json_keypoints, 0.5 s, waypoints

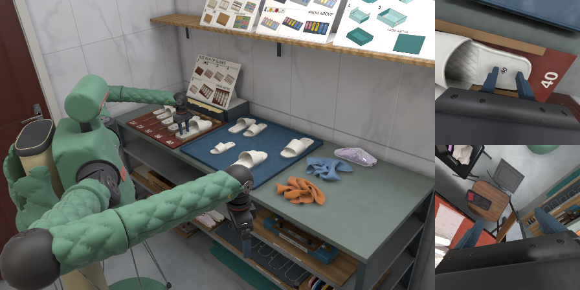R 491 -552 275, 0 0 -100, 0 100 0, 110. L 485 663 44, 0 0 -100, -87 -49 0, 38. Base. Camera 296 -1325 1043, 17 86 -49, 97 -23 -8
{"right": {"points": [491.2, -552.4, 395.3, 490.8, -617.3, 275.2, 490.9, -487.3, 275.3]}, "left": {"points": [485.0, 663.4, 164.2, 459.3, 649.3, 44.3, 509.9, 677.6, 44.2]}, "base": [0.0, 0.0, 0.000]}

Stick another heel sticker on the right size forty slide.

{"right": {"points": [491.5, -552.3, 395.1, 491.2, -617.2, 275.0, 491.3, -487.2, 275.2]}, "left": {"points": [467.3, 654.2, 165.9, 439.6, 638.7, 43.3, 510.2, 677.9, 49.2]}}
